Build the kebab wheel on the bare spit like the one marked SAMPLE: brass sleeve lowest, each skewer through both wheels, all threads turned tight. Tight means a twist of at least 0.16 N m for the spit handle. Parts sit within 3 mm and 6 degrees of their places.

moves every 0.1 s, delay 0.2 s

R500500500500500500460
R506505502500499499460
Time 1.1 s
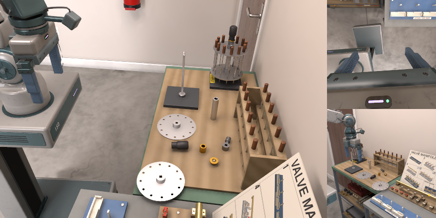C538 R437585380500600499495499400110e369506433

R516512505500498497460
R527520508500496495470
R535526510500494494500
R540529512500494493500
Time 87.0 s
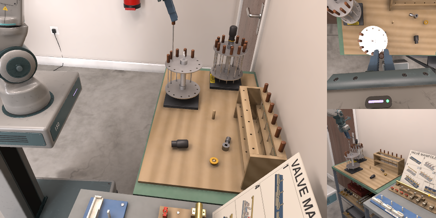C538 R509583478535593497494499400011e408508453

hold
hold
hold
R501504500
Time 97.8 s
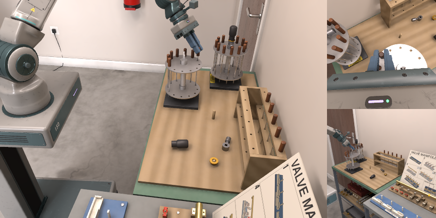C538 R537620491555576465446500416011e427536498

R499507499
hold
hold
hold
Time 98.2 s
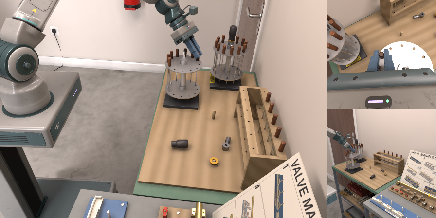C538 R536623491555576465446500416011e427538499

hold
R500500500500500500510
R501500500500500500508
hold
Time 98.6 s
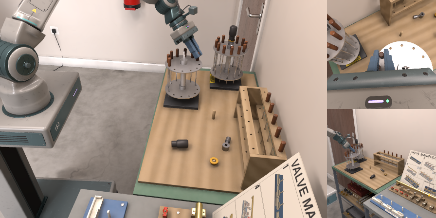C538 R536623491555576465446500416015e427538499

hold
R499498499
R499488500
R500475500
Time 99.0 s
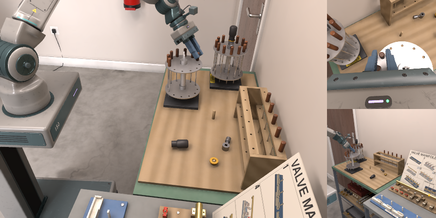C538 R536623491555576465446500416019e427538499

R501461499
R504456495500500500511
R515468483500498500500
R527487470500496500500
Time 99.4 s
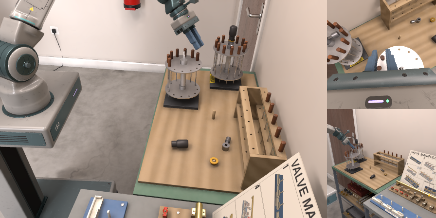C538 R537608490555576465446500416030e425531494

R534502462500495500500
R534508462500495500500
R534510462500495500500
R534510462500495500500
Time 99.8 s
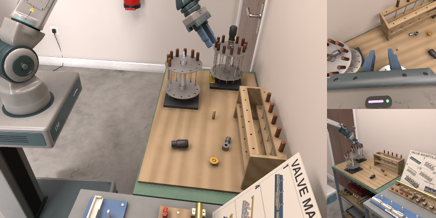C538 R550607476557576468451499413030e435531485

R534511461500495500500
R533511462500495499500
R534510462501495499500
R534510462501495500500
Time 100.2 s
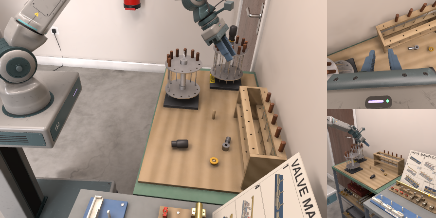C538 R564611459559576472458499409030e447535474

R534510461500495500500
R533511462500495500500
R531513465500495500500
R528516468500496500500
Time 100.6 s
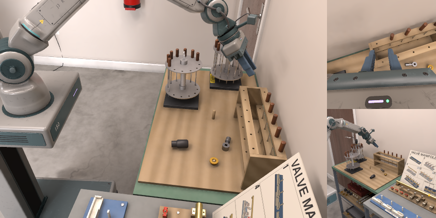C538 R579616443561576476464499407030e460542460

R520520477500497499500
R512522487500498499500
R505520494
R502518497
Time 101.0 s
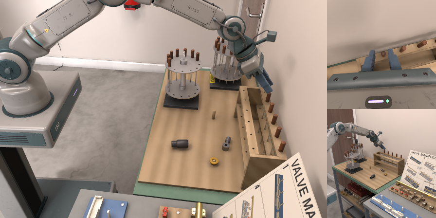C538 R587624432562576479469499405030e468552450

R500512499
hold
hold
R500499501500500500470
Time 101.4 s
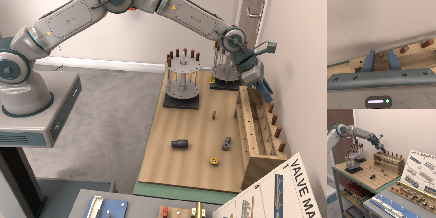C538 R588630431562576479469499405030e470554450

hold
hold
hold
hold
